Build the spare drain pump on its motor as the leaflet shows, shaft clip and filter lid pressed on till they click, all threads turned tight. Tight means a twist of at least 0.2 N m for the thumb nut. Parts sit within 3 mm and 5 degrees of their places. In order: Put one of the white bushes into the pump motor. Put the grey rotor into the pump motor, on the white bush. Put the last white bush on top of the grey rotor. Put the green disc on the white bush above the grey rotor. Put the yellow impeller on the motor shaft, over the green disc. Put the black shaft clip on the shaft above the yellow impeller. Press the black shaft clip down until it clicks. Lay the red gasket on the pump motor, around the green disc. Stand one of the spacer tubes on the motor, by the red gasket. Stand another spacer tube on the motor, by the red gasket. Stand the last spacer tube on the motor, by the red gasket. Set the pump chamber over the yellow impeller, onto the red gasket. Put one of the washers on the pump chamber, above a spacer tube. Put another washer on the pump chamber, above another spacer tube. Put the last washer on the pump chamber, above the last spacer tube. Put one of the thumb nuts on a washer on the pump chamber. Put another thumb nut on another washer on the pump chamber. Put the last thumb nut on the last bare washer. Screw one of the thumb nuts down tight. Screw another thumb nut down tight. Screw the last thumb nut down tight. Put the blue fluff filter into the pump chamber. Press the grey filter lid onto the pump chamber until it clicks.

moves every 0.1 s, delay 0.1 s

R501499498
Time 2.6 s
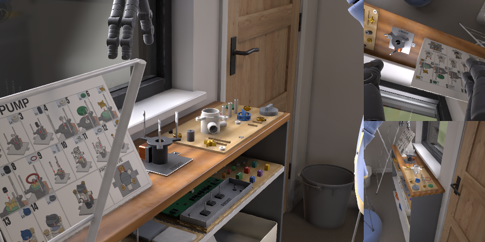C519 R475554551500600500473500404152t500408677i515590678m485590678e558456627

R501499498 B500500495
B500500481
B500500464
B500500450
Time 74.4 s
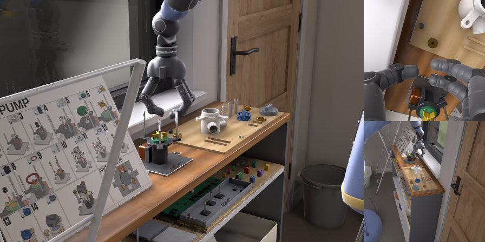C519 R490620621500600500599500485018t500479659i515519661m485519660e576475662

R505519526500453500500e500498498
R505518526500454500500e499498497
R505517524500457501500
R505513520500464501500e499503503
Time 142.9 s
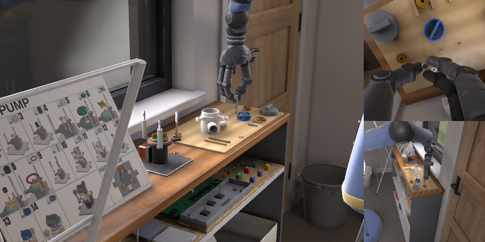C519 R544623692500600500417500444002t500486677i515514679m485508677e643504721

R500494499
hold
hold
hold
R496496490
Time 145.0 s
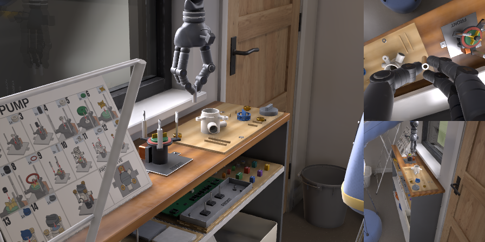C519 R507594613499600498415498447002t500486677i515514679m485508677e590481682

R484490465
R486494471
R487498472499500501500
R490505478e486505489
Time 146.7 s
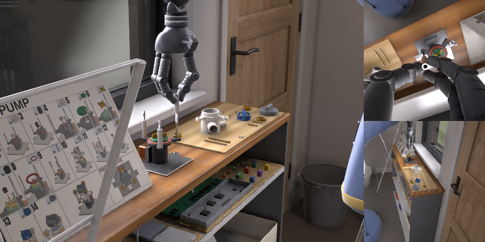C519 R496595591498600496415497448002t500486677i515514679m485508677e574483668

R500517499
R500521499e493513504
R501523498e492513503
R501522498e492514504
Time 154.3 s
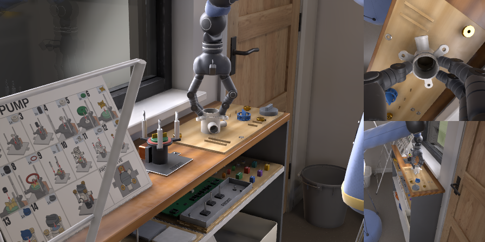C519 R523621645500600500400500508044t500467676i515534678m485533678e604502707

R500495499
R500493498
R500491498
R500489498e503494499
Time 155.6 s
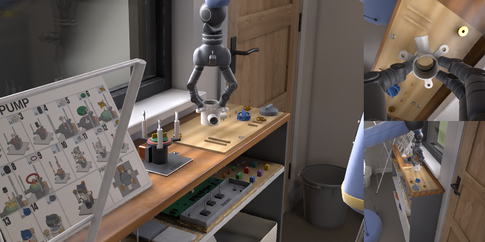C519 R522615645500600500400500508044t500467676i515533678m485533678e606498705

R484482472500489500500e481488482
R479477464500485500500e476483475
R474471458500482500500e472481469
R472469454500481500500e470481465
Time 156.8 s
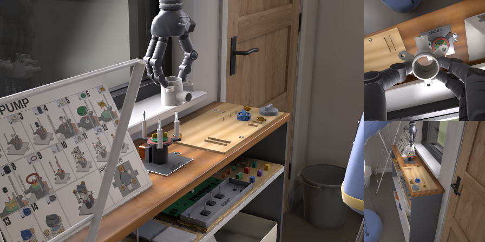C519 R493583596501600500424501435044t500467676i515533678m485533678e578474662

R487507478e483506484
R490518482
R494525488500500500500
R497526493
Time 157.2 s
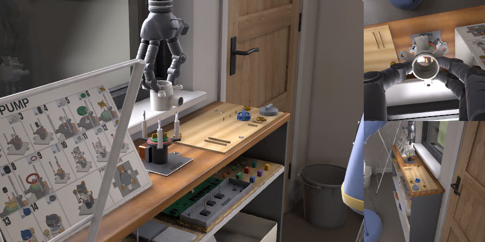C519 R487586586500600500431500428044t500467676i515533678m485533678e571475653

R499524497
R500518498
R501510498
hold
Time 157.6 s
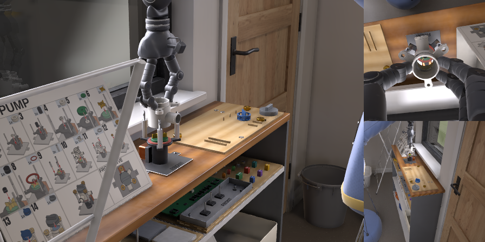C519 R486596585501600500431501428044t500467676i515533678m485533678e566482654

hold
hold
R501501499499500501500
R501503500499501501500
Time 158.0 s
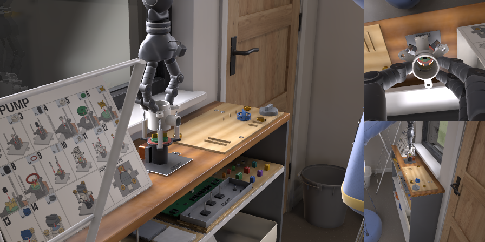C519 R486597584500600500431500427044t500467676i515533678m485533678e566482654

R501503500
R500502499e499501500
R500503498e498501499
R500503498
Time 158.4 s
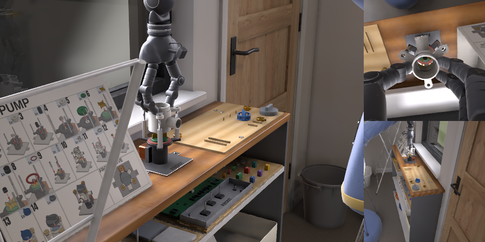C519 R486599585499600499430499428044t500467676i515533678m485533678e566483656

R500503498
R501503499
hold
hold
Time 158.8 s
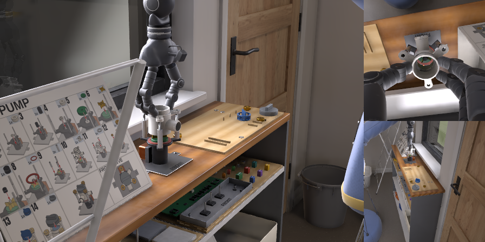C519 R486601585499600499430499428044t500467676i515533678m485533678e565484656

hold
R500500498
R500502498
R500504498
R500505498
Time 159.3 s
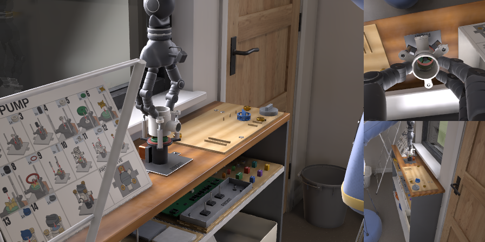C519 R486601585499600499431499428044t500467676i515533678m485533678e565484656

R501506499
R501506499
R500505499
R500504498
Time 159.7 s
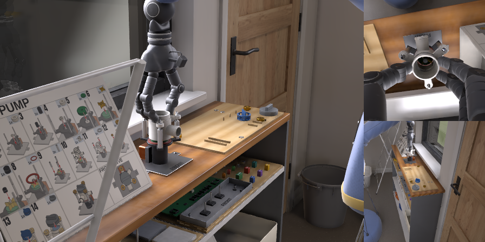C519 R486604585499600499431499428044t500467676i515533678m485533678e564486657

hold
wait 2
R501499499t500508499i500494499m500494499
Rt500499500i500499500m500499500
Rt500499500i500501500m500502500
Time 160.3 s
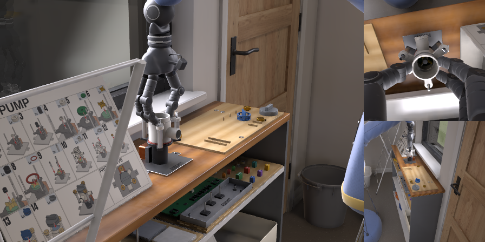C519 R486606585499600499431499428045t500466677i515534678m485533678e563487657

Rt500498500i500503500m500503500
Rt500497500i500504500m500504500
Rt500496500i500504500m500504500
Ri500502500m500502500
hold
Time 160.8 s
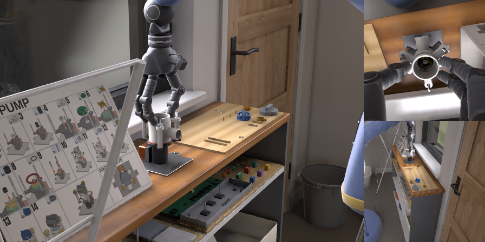C519 R487606585499600499431499428053t500462677i515538678m485538678e563487657

R500498499
R500495499
R500491498
R500487498
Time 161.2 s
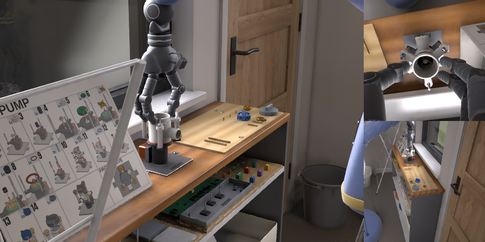C519 R486605585499600499430499428055t500461677i515538678m485538678e564487657

R500486498
R500485499e504492497
R500489499e503493497
R500494498
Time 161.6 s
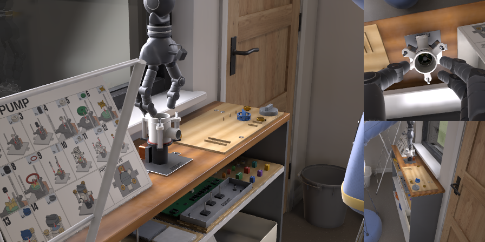C519 R486599585499600499431499428055t500461677i515538678m485538678e566484656

hold
R500499499
hold
hold
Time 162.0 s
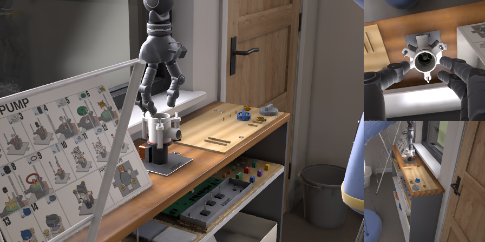C519 R486598585499600499431499428055t500461677i515538678m485538678e566483656

Rt500499500
Rt500492502i500508502m500508502
Rt500475505i500523504m500523504
Rt500458502i500541502m500541502
Rt500461498i500540498m500540498
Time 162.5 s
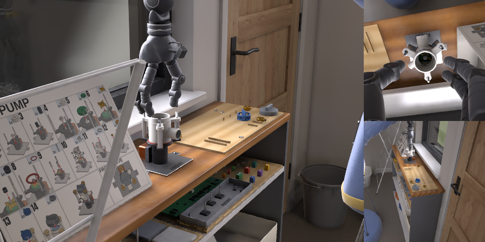C519 R486598585499600499431499428088t500444681i515554682m485554682e566483656

Rt500473495i500527496
Ri500514496m500514496
Rt500494498
hold
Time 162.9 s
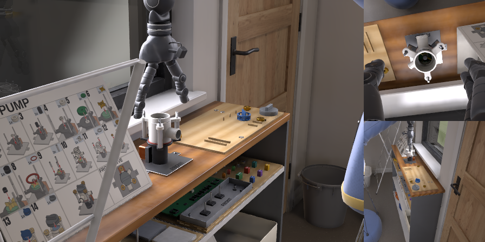C519 R486598585499600499431499428152t500410677i515589679m485588679e566483656

R501498498t500504500i500497500m500496500
R501490499t500512500i500488500m500488500
R503481501t500512500m500488500
R511475507t500510499i500490499m500489499
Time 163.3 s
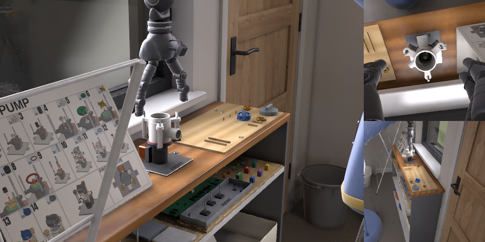C519 R487596585499600499431499428142t500417677i515581679m485581678e567482656

R520476513500498500500t500507500i500490500m500489500
R526488519500488500500t500506500i500489500m500488500e524488518
R530503522501478500500t500506500i500488500m500488500
R536516527501475499500t500506500i500489500m500488500
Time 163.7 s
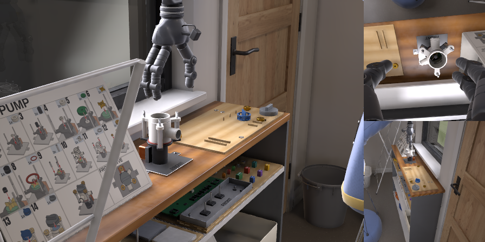C519 R495589592499600499440499420119t500427677i515569678m485567678e575476661

R541522531500475499500t500507500i500489500m500488500e527504534
R544524533500476499500t500508500i500488500m500488500e530505536
R545524534500477499500t500509500i500488500m500488499e531506535
R545524533500477499500t500509500i500488497m500488493e531508534
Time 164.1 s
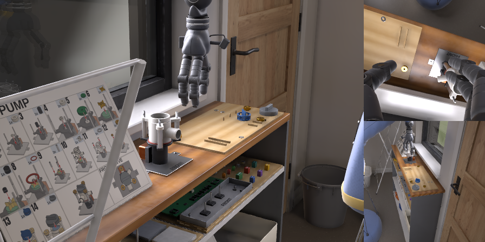C519 R513599606499600500473499404095t500436677i515554678m485552678e587476675

R543524531500476499500t500509500i500488491m500488488e531509532
R540523529501473500500t500509500i500487485m500487484e529509528
R534520525501472500500t500509500i500488486m500489489e525508523
R528519519501479499500t500511493i500490491m500490494e518509519
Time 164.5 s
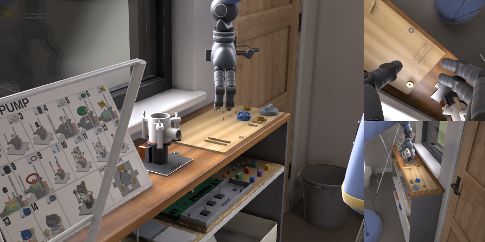C519 R530610620499600500511500401066t500447677i515537666m485535663e601479689

R522519515500488499500t500512488i500490496m500491498e513511516
R517521513500495499500t500512484i500491499m500488500
R516525511t500512488i500489500m500495500
R512529508t500509493i500495500m500495500
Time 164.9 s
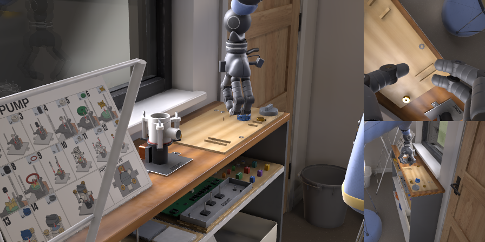C519 R539619627500600499528499404038t500463663i515525660m485522660e607483696

R509530505t500507498i500495500m500497500e493519509
R505525502501500500500t500505500
R503518500t500505500
R501510499t500507500
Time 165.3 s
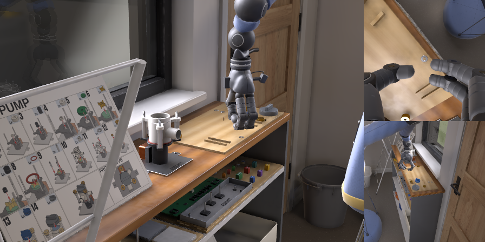C519 R542631630500600500527500404025t500472659i515519660m485519660e605491700

Rt500506500
Rt500505500
Rt500502499i500498499m500498499
Rt500500499i500500499m500499500
R500502499t500501500
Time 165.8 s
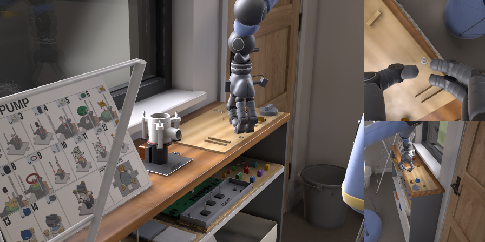C519 R543633630500600500527500404017t500479659i515518660m485518660e603493701

R500506498i500501500m500501500
R501509498
R501509499
R501508499
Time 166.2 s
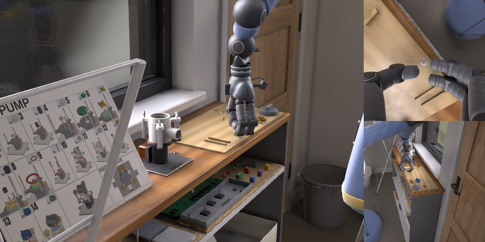C519 R543636630500600500527500404016t500480658i515518660m485518660e602494701

R500507499
R500505499
R500503499
hold
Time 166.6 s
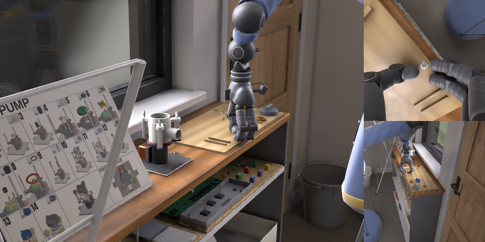C519 R543639630500600500527500404016t500480658i515518660m485519660e600497702

hold
Rt500504501i500496501m500497501
R500500498m500496501
Rt500505500i500495500
Rt500504500i500495500m500495500
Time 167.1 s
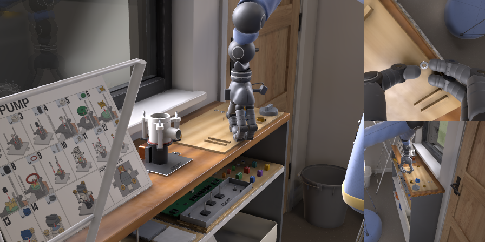C519 R543639630500600500527500404011t500483659i515516660m485517660e600497702

Rt500504500i500495500m500495500
Rt500499500i500500499m500495500
Ri500501500m500495500
Rm500495500
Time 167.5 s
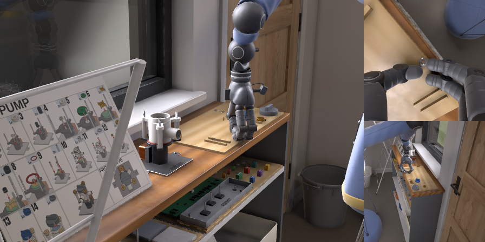C519 R543639629500600500528500404005t500485658i515513660m485512660e600497702

R501500500m500495500
Rt500501500i500499500m500500499
R500498500t500503499i500498499m500500499
R500496499t500504499i500497499m500499499
R500494499m500499500e503495499
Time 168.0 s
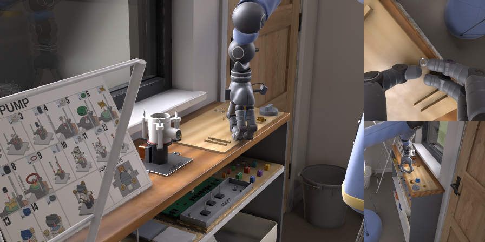C519 R543639630500600500527500404004t500485658i515513660m485510659e601497702

R501492499m500499500
R501489498t500502501i500498501m500498501
R500489498t500503501i500496501
R500489499t500504501
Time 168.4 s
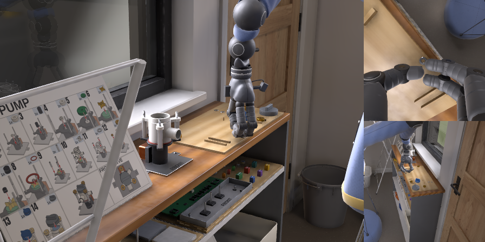C519 R543636630500600500527500404000t500488658i515510659m485508659e602494701

R500491499t500501500i500499500
R500494499t500502499i500498499m500497499
hold
Rt500502499i500498499
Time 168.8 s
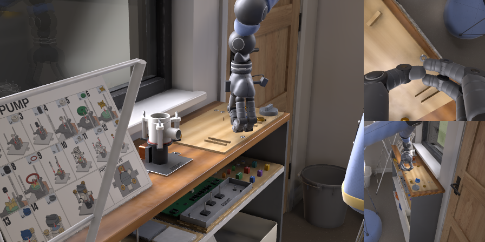C519 R543633630500600500527500404000t500491658i515507660m485507660e604492701

hold
R502499500500497500500t500500499i500501500m500501500
R504500501500494500500t500494500i500506500m500507500
R504500501500494500500t500490501i500511500m500512500
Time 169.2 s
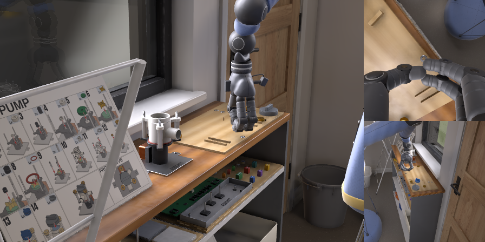C519 R543633630500600500530500405000t500491658i515507660m485506659e604493701

Rt500490501i500511501m500511501
hold
hold
Ri500501500
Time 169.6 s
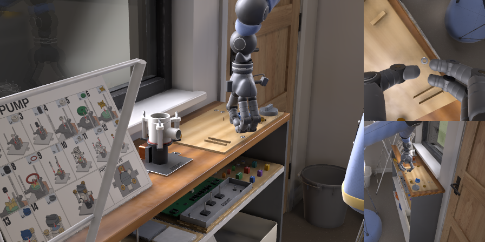C519 R544633631500600500534500406015t500481658i515518660m485518660e605493702

Rm500501500
R501500498
R501503498
R500506499
R500509499
R501510499
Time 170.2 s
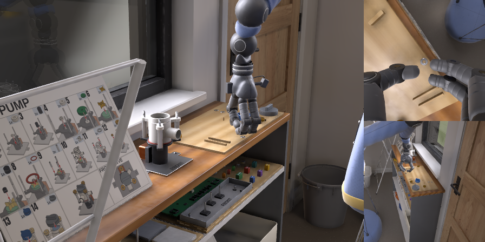C519 R544635631500600500534500406016t500480658i515518660m485518660e604494702

R501508499
R500506499
R500504498
R500503498
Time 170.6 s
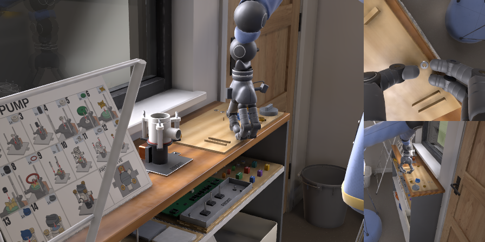C519 R544639631500600500534500406016t500480659i515518660m485518660e602497703

hold
hold
R500501499t500505500i500495500m500496500
R500500499
Rm500496500
